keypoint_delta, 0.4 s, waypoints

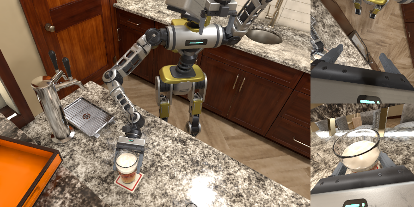R -80 785 444, -13 31 -94, -99 0 13, 81. L 265 416 878, 0 100 0, 99 0 17, 110. Camera 881, 3 69 72, 100 -4 0

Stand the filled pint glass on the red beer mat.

R500506499490500502511500499 L500500501
